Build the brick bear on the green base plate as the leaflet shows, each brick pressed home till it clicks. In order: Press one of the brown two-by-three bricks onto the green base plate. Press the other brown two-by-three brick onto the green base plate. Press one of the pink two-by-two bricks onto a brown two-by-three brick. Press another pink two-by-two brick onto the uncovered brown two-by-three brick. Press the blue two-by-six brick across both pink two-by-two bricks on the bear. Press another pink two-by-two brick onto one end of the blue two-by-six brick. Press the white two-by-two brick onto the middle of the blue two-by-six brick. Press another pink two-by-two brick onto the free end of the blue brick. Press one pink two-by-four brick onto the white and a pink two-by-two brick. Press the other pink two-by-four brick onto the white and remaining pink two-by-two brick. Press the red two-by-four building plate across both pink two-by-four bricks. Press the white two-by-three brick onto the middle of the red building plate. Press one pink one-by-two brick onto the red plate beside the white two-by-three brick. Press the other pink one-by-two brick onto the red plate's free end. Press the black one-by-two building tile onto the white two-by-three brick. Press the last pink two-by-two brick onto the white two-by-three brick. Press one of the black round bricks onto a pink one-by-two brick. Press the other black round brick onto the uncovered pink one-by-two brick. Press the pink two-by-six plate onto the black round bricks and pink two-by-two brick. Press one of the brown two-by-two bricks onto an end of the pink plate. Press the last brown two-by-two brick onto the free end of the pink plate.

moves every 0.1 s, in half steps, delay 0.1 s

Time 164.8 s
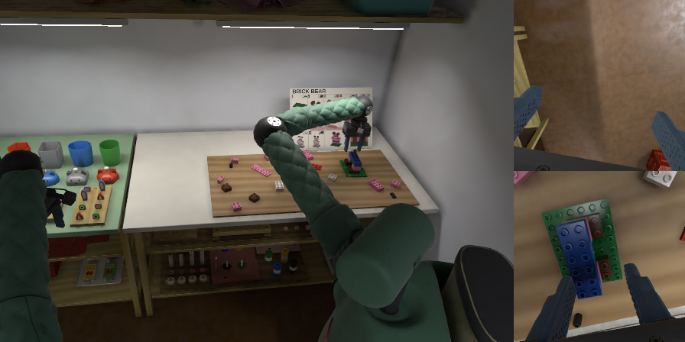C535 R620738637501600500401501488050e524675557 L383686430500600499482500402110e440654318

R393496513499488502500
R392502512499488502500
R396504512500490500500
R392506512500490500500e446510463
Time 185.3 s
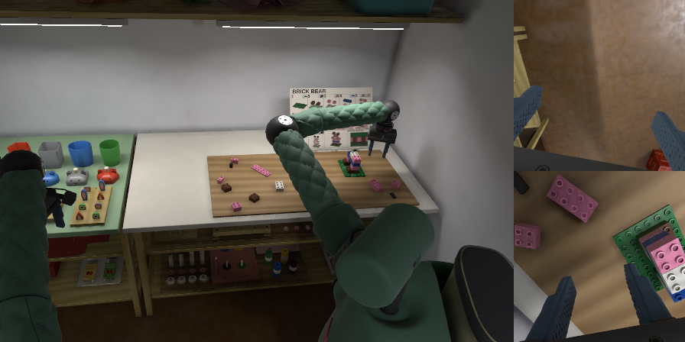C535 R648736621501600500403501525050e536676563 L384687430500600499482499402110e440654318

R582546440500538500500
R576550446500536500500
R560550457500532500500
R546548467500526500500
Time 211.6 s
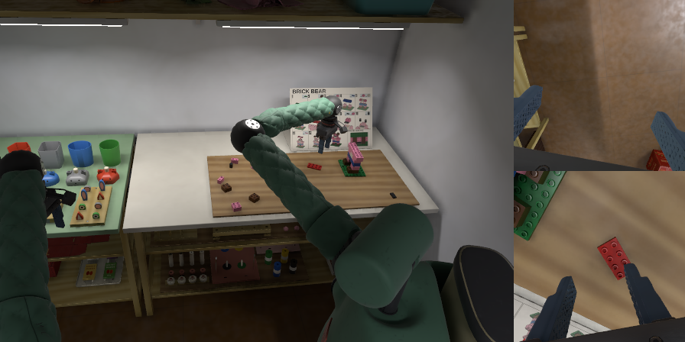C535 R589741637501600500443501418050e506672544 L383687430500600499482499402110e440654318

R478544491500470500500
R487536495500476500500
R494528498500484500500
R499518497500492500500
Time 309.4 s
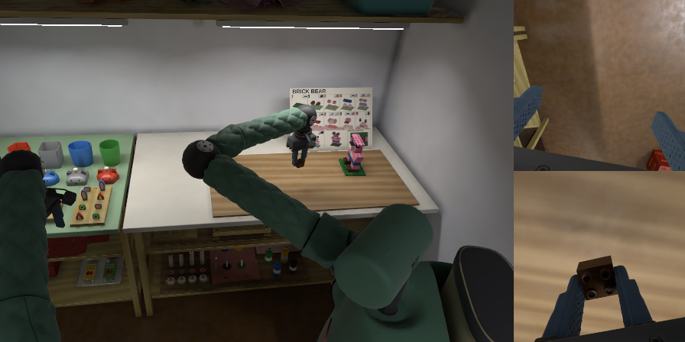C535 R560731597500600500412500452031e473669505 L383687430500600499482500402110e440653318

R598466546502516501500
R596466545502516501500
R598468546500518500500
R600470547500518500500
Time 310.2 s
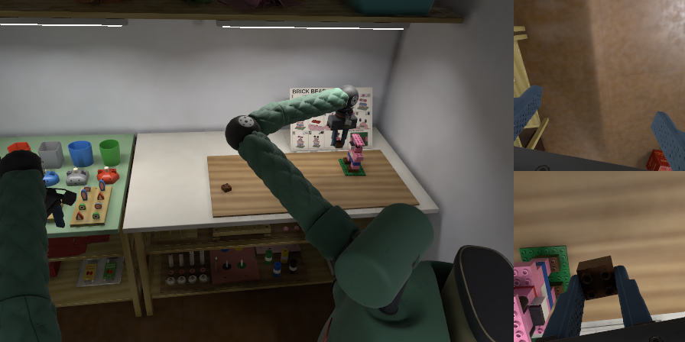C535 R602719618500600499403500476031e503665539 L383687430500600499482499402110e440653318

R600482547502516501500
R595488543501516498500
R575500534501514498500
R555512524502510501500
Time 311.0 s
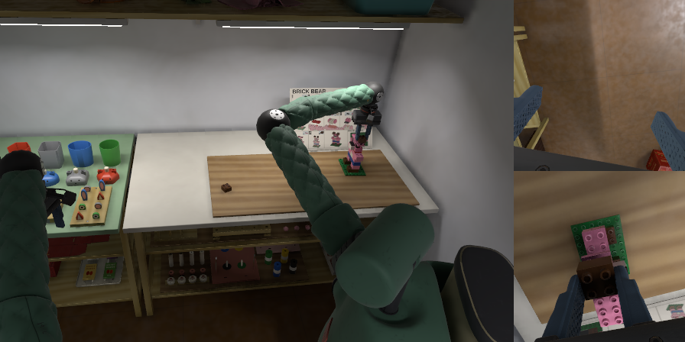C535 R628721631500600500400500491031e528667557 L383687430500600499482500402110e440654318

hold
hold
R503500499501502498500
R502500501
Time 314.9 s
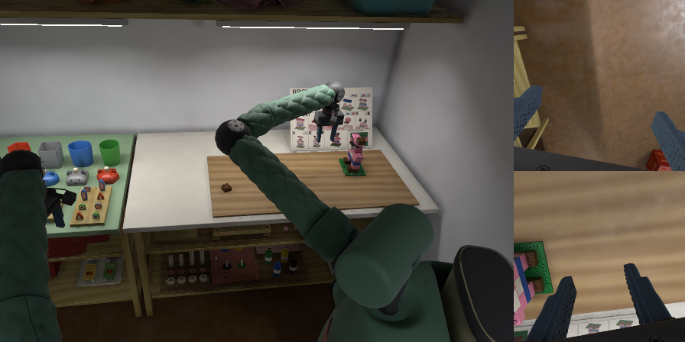C535 R583717617501600501403501476050e493666530 L383687430500600499482499402110e440653318

R403518467500490500500
R403520467500490500500
R401520467499490502500
R402522465499488502500e444522424
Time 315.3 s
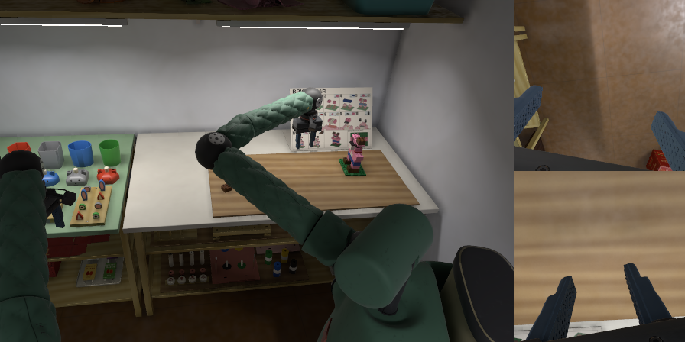C535 R561722610501600501405501469050e480670515 L383687430500600499482499402110e440653318

R401522467500488500500e450524426
R399524466500490500500e453526425
R401526467499490502500
R405526468499490502500
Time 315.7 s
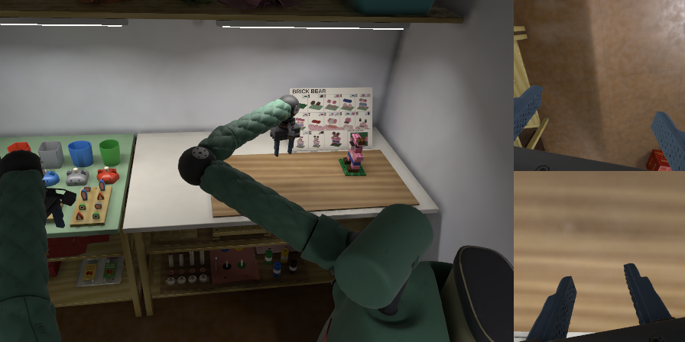C535 R539727603501600500408501461050e469673499 L383687430500600499482499402110e440653318

R405528468500490500500
R405528468500490500500
R401532467499488502500
R407534469499490502500e474528436
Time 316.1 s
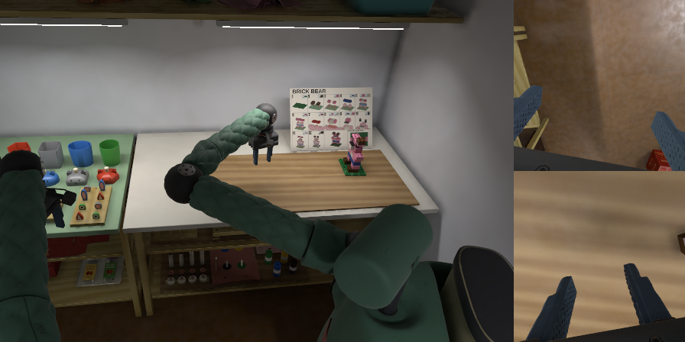C535 R518734596501600500411501454050e462679484 L383687430500600499482499402110e440653318

R407536469500490500500
R409540468500490500500
R417544471499490502500
R434544478499492502500
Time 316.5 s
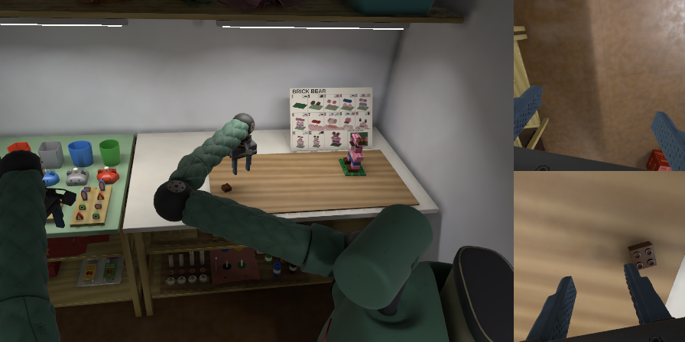C535 R498743590501600500415500447050e457684471 L383687430500600499482499402110e440653318

R450542484502492501500
R474534490
R490522494
R499510497
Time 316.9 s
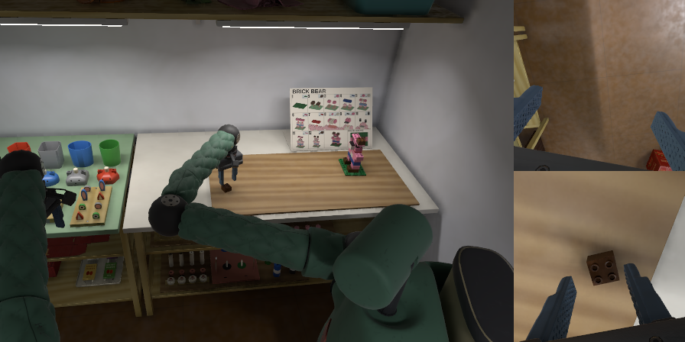C535 R486753586500600500418501443050e455690465 L383687430500600499482499402110e440653318

hold
hold
R502512501500498500500
R500528500e500520506
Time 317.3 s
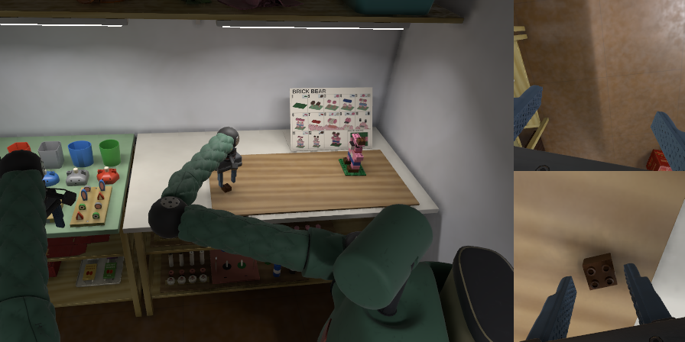C535 R486754586500600500418500443050e455692465 L383687430500600499482499402110e440653318

R500532500
R501522498
R501512498
hold
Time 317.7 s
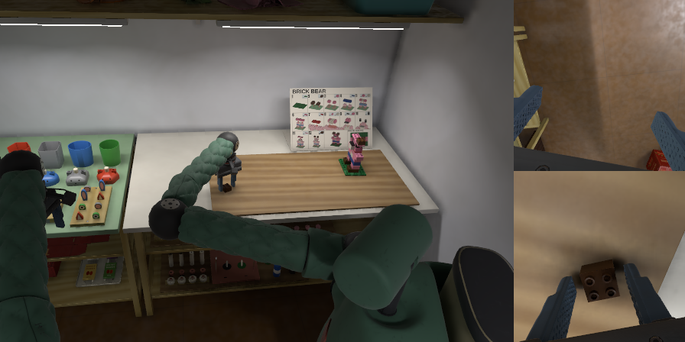C535 R486761586500600500418500442050e455694465 L383687430500600499482499402110e440653318

hold
R503496497500500500460
R503496497500500500460
R501496498500500500460
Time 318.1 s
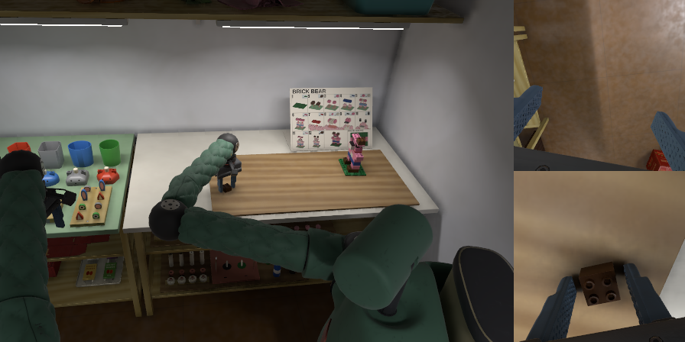C535 R486762586500600500418500442050e455695465 L383687430500600499482499402110e440653318

R501496498500500500460
R501496498500500500490
R503496499500500500490
R503496499500500500490
hold
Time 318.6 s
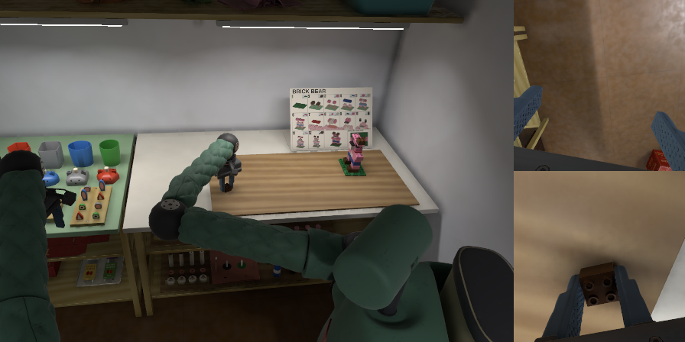C535 R486762586500600500418500442031e455695465 L383687430500600499482499402110e440653318

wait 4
R503480499
R510460502
R530440510501504503500
R555430520501508503500
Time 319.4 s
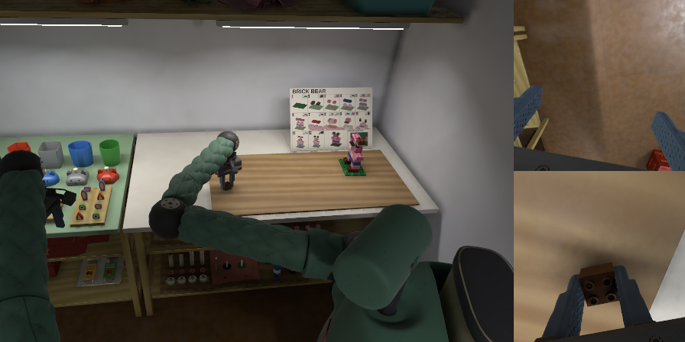C535 R486758587500600500418500442031e455693466 L383687430500600499482499402110e440653318

R575432528500510500500e514470546
R588436533498512499500e518468557
R592444535500512500500
R596450539500510500500
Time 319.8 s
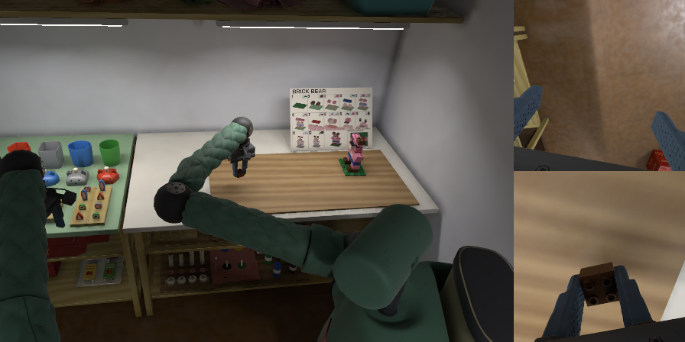C535 R501745593500600500414499448031e458684475 L384687430500600499482499402110e440653318

R597456537501510498500
R597460537501510498500
R599460538500510500500e532484571
R603460539500512500500e537484575
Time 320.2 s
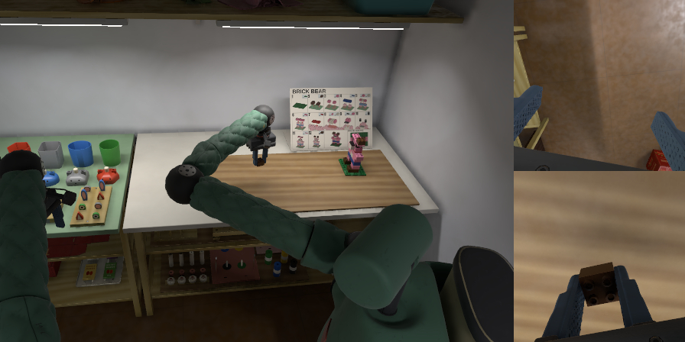C535 R521736601500600500411500455031e464680490 L383687430500600499482499402110e440653318

R601466539500512500500e538488571
R603468539500510500500e542490573
R600468540502510501500e544492572
R601470539503510499500e547494571
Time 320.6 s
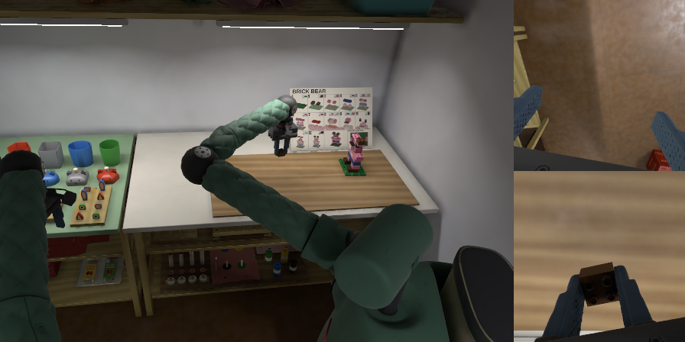C535 R543729610500600499407499462031e473674507 L383687430500600499482499402110e440653318

R603470539501510498500
R603472539500510500500
R603476539500510500500
R605476540502512501500
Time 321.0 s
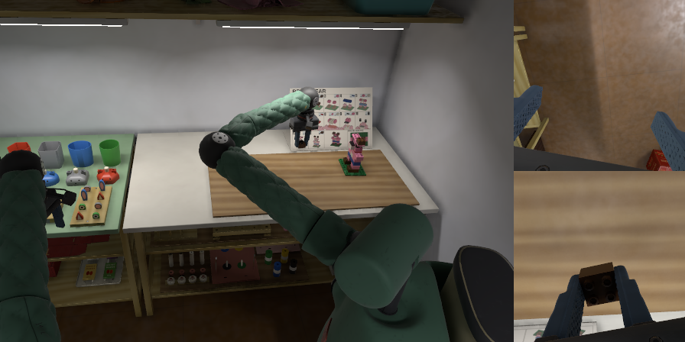C535 R564723619500600499405500470031e485671523 L383687430500600499482500402110e440653318

R601478539502510501500
R605476540501510498500e569496564
R605478540501510498500
R603482539502512501500
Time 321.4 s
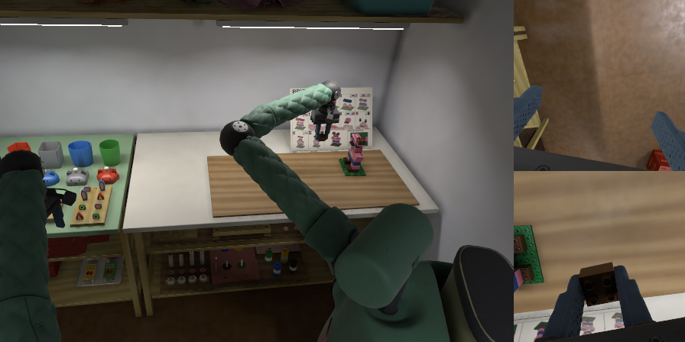C535 R586719628500600499403500477031e501668538 L383687430500600499482499402110e440653318

R603486539502512501500
R603486539500510500500
R603490539500510500500
R597496537502510501500
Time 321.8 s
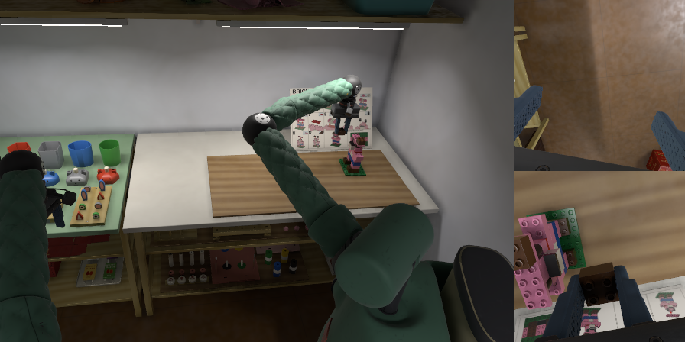C535 R608716638500600499401500485031e519668552 L383687430500600499482500402110e440653318

R581504530503508499500
R556512521503506499500e544512524
R530518510
R510520502
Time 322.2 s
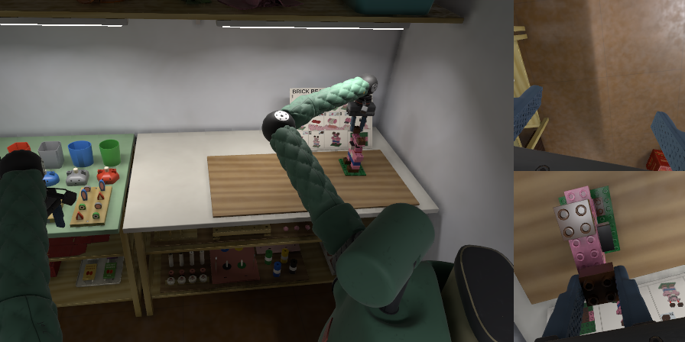C535 R625718645500600500400500491031e534670560 L384687430500600499482499402110e440653318

R503510499
hold
R503498497
hold
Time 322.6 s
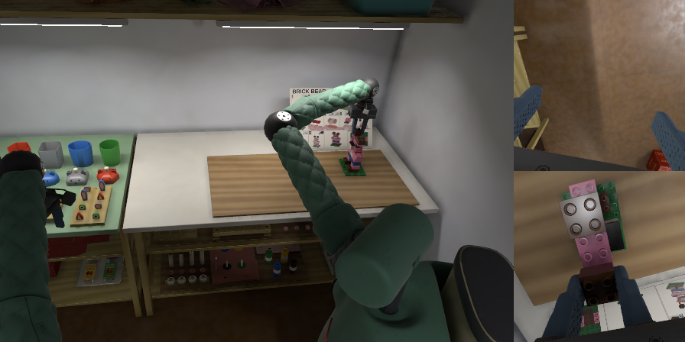C535 R627721645500600500400500492031e535671561 L383687430500600499482500402110e440654318

hold
hold
R499496497
hold
hold
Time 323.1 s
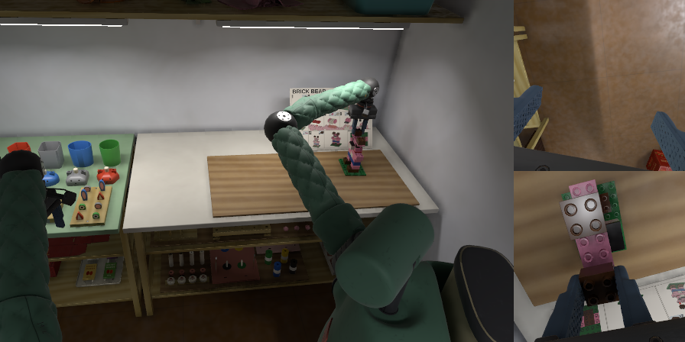C535 R627721645500600500400500492031e535671561 L383687430500600499482499402110e440654318

hold
hold
R501500498498500499500
R501502498
R503502499
